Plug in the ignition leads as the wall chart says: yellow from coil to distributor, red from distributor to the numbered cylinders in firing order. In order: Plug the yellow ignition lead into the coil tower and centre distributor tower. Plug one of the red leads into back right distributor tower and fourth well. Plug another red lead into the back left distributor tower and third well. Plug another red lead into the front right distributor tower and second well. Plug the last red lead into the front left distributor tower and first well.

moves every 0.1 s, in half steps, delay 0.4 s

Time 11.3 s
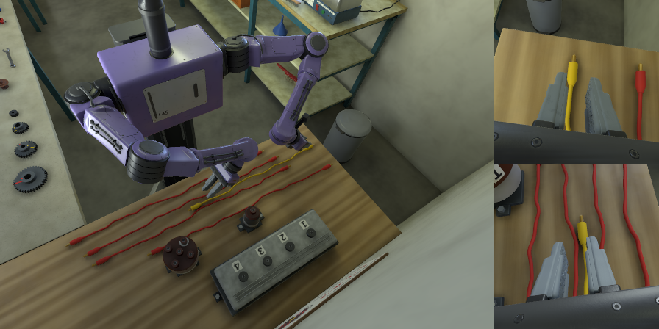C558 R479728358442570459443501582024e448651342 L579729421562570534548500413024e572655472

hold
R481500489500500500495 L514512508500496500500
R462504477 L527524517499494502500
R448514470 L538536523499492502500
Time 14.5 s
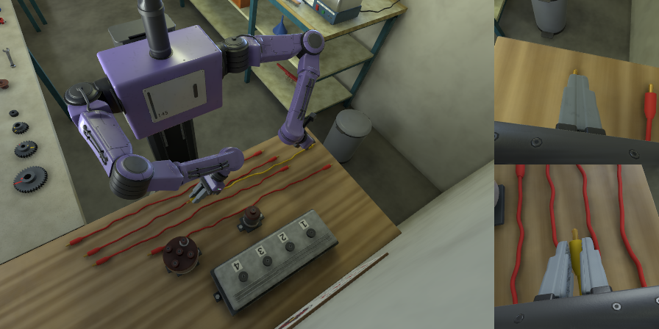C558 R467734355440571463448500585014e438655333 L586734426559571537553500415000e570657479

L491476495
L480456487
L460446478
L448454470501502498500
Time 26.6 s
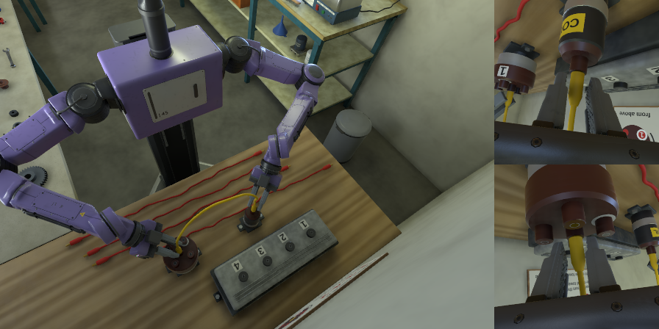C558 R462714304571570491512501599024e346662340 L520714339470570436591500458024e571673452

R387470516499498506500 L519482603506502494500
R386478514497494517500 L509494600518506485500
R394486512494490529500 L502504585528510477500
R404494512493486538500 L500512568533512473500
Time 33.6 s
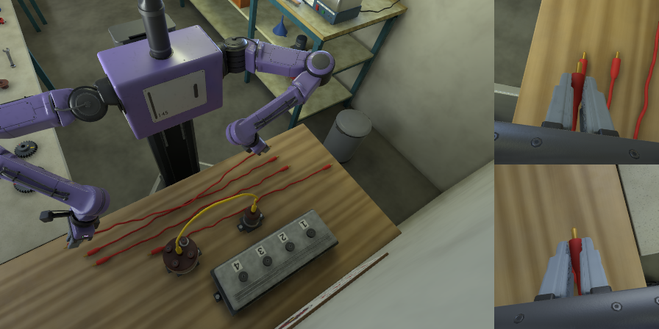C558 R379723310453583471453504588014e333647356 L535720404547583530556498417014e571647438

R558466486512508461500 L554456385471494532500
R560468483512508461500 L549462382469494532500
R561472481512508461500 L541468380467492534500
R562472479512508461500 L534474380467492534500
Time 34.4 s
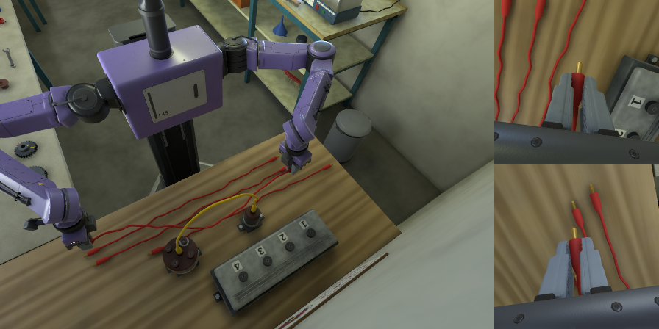C558 R398708306494599488466509593014e332648358 L554700367510599501564494424014e572647447

R564484480512510461500 L477506388467490534500e485548451
R565486481512508461500 L465510389469492535500e482554449
R567488482512508461500 L447516390469492535500
R567490482512508461500 L433522391470492533500
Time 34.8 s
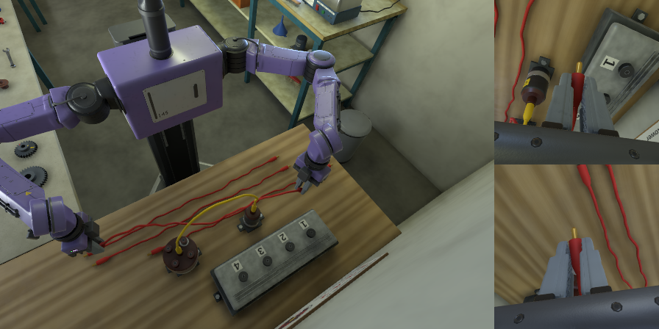C558 R410704302517599496473508596014e333650355 L557697346489598482569494428014e571651439

R569492483512510461500 L418526393471492532500
R570494484512510461500 L407528399472492530500
R578500487512510461500 L399532405477494526500
R583502487513508463500 L394536412483494520500
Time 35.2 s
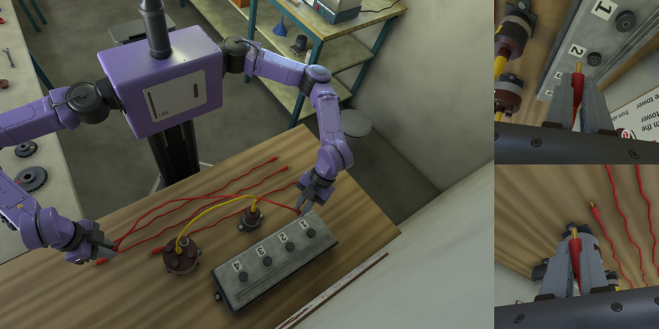C558 R421702299539592502480506598014e335652352 L552698327471589464574496432014e568659430

R592512491509506473500 L393540418
R596518493506504483500e543536456 L396540425
R590526499 L405540433
R579526501 L419538441
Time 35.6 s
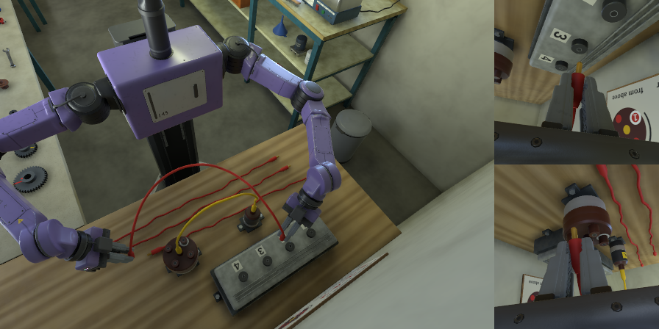C558 R434701296560580506486503599014e338655348 L538702309458575449577499436014e562668421

R561524504 L438534452
R546520505498500499500 L455528463
R526514504 L473518479
hold
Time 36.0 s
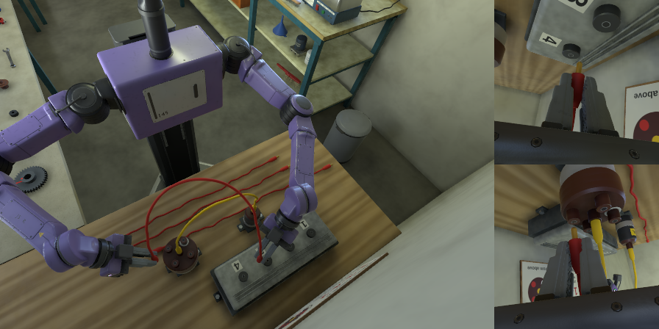C558 R450703294570571508489499599014e345660341 L521709295455571445578501437014e553673409

hold
hold
hold
hold
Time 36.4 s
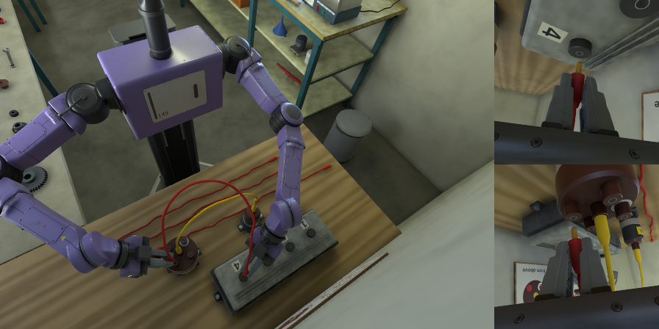C558 R459707295570571508489500599014e350664336 L513714288456571445578501437014e544674402

hold
hold
hold
R502508501 L499508502497502501500
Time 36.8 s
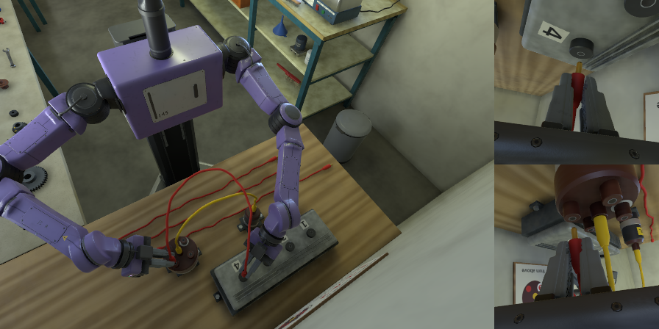C558 R459708295570571507489500599014e350664336 L512714287456571445578500438014e544674401

R503516502 L499514502
R503522502 L500520500
R502520501 L500520500499500502500
R500518500 L500518500
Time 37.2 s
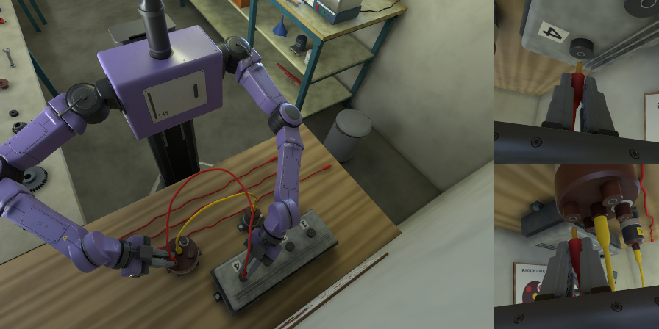C558 R459708295570571507489500599014e350664336 L512714287456571445578500437014e544674401

R500516500 L500516500
L499512502
R500508500
hold
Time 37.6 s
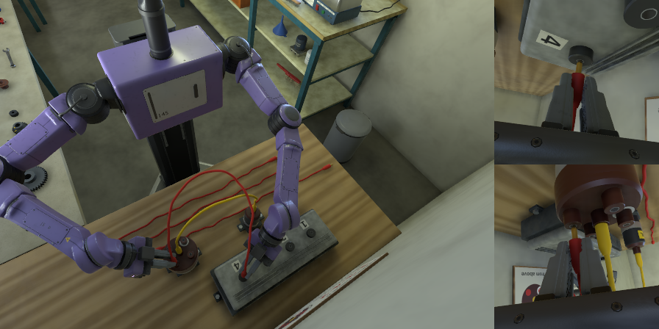C558 R460710295570571507489500599014e350664336 L512717288455570445577500437014e543676402

hold
L500522500506500501500
R501508498 L501536498511500502500
L501548498512500496500
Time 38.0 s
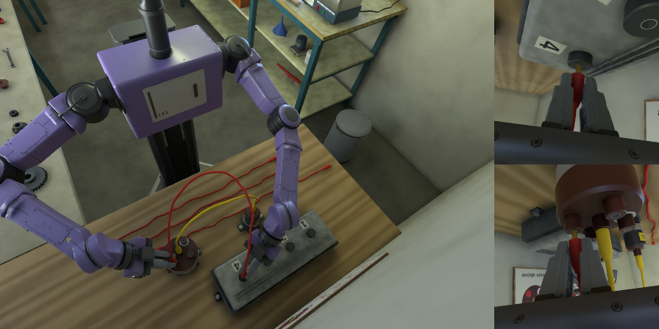C558 R460712295571570507490501599014e350665336 L512718288455569444578500437014e543677402

R502508497 L501550498512500488500
L500550500505500484500
R502510497 L502548501499500490500
R504522498500500504500 L503542502499502497500
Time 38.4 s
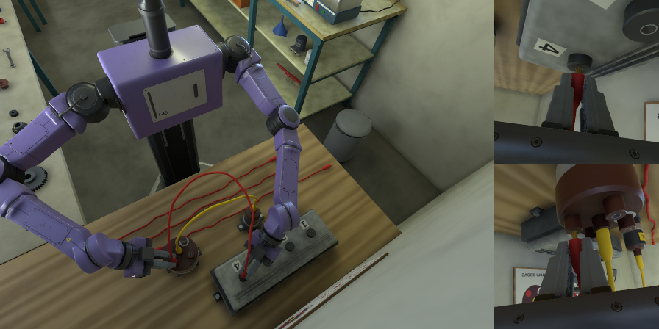C558 R460712295571570507490501599014e350665336 L512719288454569444578501437014e542677401

R504534498496500507500 L504540500502502504500
R502540497498500511500 L503526499507502504500
R502538497506500513500 L501512498
R500540496512500512500 L499506497
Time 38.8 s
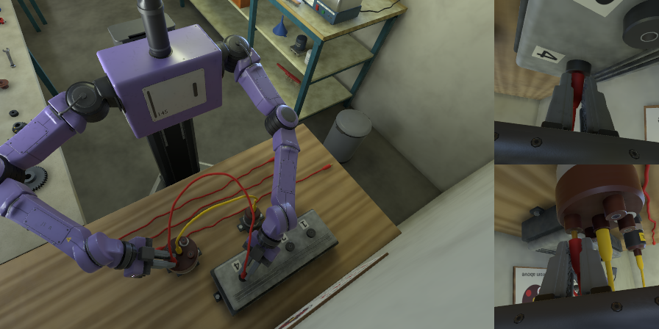C558 R460712295571570506490501599014e351665336 L512721287457570444578498437014e542677401

R499538495513500506500 L499504497
R498538496507500500500
R497532498499500497500
R498518499 L498502499
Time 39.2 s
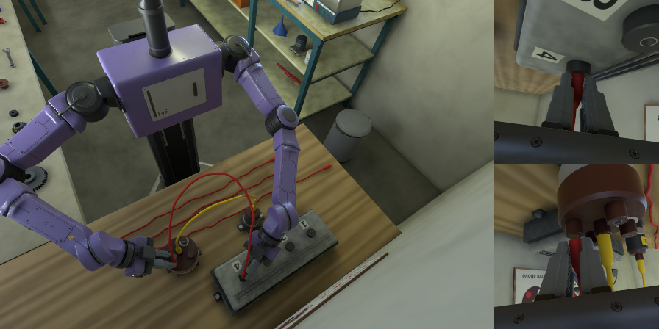C558 R460714295570571505490503599014e351665336 L512721288455568442578498437014e542678402

R500506500497500505500 L500500500
R502500501 L499498502
R502494501 L499496502
L499494502
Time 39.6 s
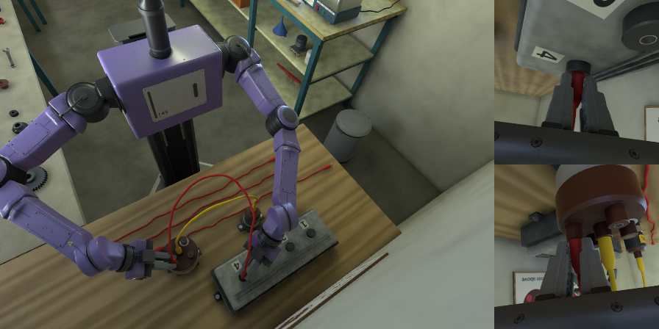C558 R460715295572569508489499599014e351666336 L512721287455569444578499437014e542678401

hold
hold
R502494501500500500510 L499494502499500502510
hold
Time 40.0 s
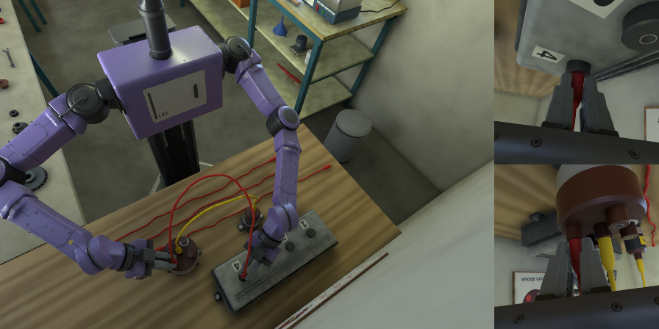C558 R460715295571570508489500599014e351665336 L512721287455570444578500437014e543677402

R499498502
hold
R483496497 L511498513
R455486496 L527488536
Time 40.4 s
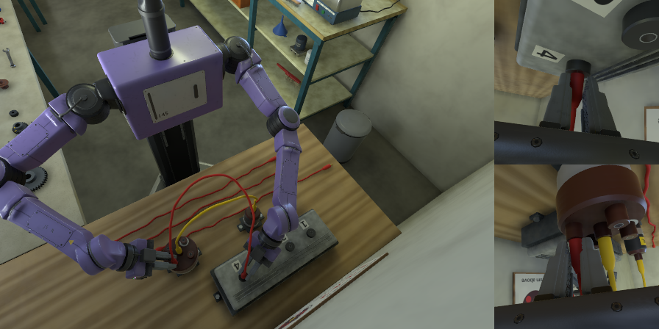C558 R460714295570571508489500599024e351665336 L512720287455570445578500437024e543677402

R424474494 L551476559
R400468495 L569468575
R387466497499500502500 L582466585502502497500
R382470501498500503500 L588466589506502494500
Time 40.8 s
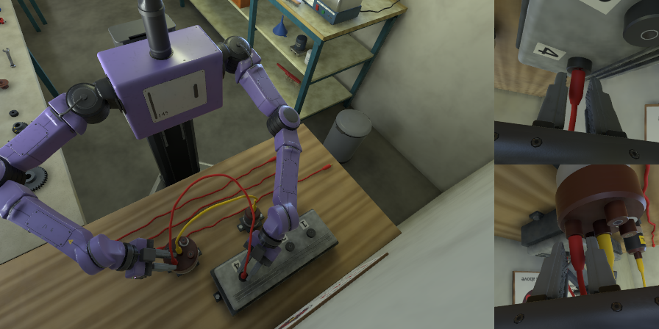C558 R459714295570571508489500599024e351665336 L512720288454569444578500437024e543677402

R391478506496496514500 L589468592512504488500
R407490514493492526500 L588472598518504483500
R427500519489490538500 L585476603523506474500e544454562
R441508520487490541500 L578482606528508470500
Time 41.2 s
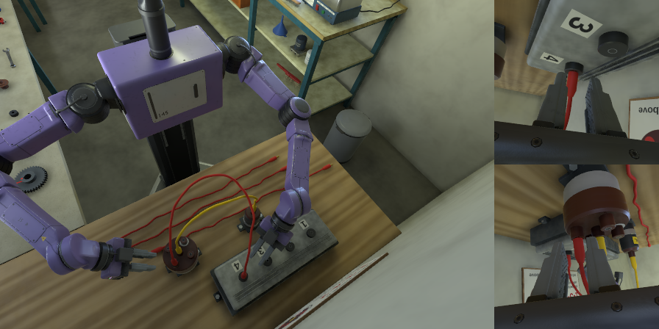C558 R444709294570571507490500599024e342659344 L523715299455570444578500437024e555676414

R450512521486490543500 L567488609530508467500
R452514520486490543500 L554492608533508466500
R456516522486490546500 L543496606533508466500
R460516523485490544500 L532500604533508466500
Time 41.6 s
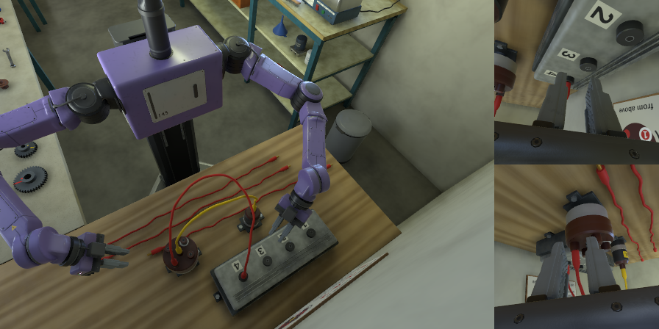C558 R426706296560580506486503599024e335653352 L538710316461578451576497435024e565670427

R464518525486490543500 L523506603531510465500
R467520524486490543500 L515510603531508465500
R465522526487490544500 L507512600533508466500
R468522525487490544500 L498516599533508466500
